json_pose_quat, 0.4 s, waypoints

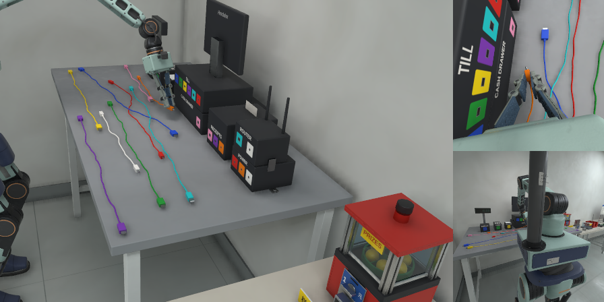R 715 -80 919, 23 -38 -90, -86 -51 0, 12. Base. Camera 477 -1668 1547, 26 85 -46, 96 -25 8
{"arm": {"position": [0.715, -0.080, 0.919], "rotation": [0.112, 0.847, -0.480, 0.198], "gripper": 0.012}, "base": [0.000, 0.000, 0.000]}

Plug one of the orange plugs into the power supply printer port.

{"arm": {"position": [0.712, -0.130, 0.920], "rotation": [0.067, 0.931, -0.283, 0.219], "gripper": 0.000}}
